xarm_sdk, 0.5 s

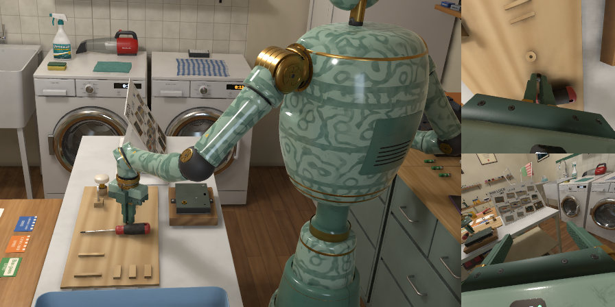R 332 -237 196, 80 58 -14, 58 -81 -1, 110. L 334 522 28, 0 0 -100, -83 -56 0, 8. Base. Camera -981 1098 910, 74 -53 -41, -56 -83 6
right.set_servo_cartesian([331.9, -236.7, 196.2, -174.9, -81.7, 30.5])
right.set_gripper_position(850)
left.set_servo_cartesian([334.1, 522.0, 27.6, -179.8, 0.0, -55.9])
left.set_gripper_position(62)
base.move(0.0, 0.0, 0.0)

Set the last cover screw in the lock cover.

left.set_servo_cartesian([325.6, 491.8, 87.4, -171.2, 8.1, -36.3])
left.set_gripper_position(44)
